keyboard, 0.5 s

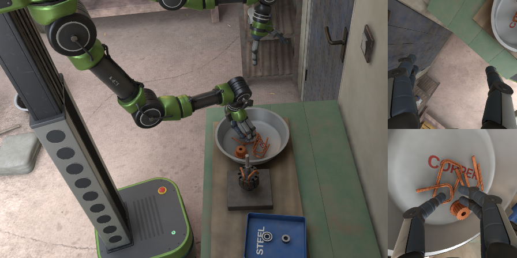R 41 1184 1052, 26 93 -28, 62 -38 -69, 24, tips 0 -21 146, 12 20 147, -12 20 147. L 166 978 1306, 27 96 1, -84 24 -49, 126, tips 0 75 145, 12 -74 147, -12 -74 147. Base. Camera 1232, -10 72 68, 99 14 0

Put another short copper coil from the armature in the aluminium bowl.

R> a23 r65 s30 k4 q10 l5 x11 thumb 0 5 0 index 0 -5 0 middle 0 -6 0
